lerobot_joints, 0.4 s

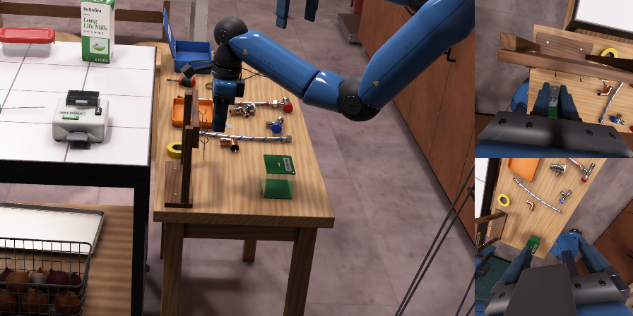R joints -28 57 59 0 -115 28, 634 79 370, 0 0 -100, 0 -100 0, 94. L joints 18 26 83 -1 -106 -148, 565 382 188, 3 3 -100, 77 -64 0, 20. Torso joints 845. Camera -624 1526 1006, 61 -63 -48, -68 -73 9
{"right_j1.pos": -28.0, "right_j2.pos": 56.7, "right_j3.pos": 58.7, "right_j4.pos": 0.0, "right_j5.pos": -115.2, "right_j6.pos": 28.0, "right_grip.pos": 100, "left_j1.pos": 18.4, "left_j2.pos": 25.6, "left_j3.pos": 82.5, "left_j4.pos": -1.3, "left_j5.pos": -105.7, "left_j6.pos": -148.4, "left_grip.pos": 21, "t1.pos": 845.0}

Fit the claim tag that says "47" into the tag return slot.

{"right_j1.pos": -28.0, "right_j2.pos": 56.7, "right_j3.pos": 58.7, "right_j4.pos": 0.0, "right_j5.pos": -115.2, "right_j6.pos": 28.0, "right_grip.pos": 100, "left_j1.pos": 11.1, "left_j2.pos": 13.0, "left_j3.pos": 97.1, "left_j4.pos": -12.1, "left_j5.pos": -94.6, "left_j6.pos": -143.3, "left_grip.pos": 14, "t1.pos": 845.0}
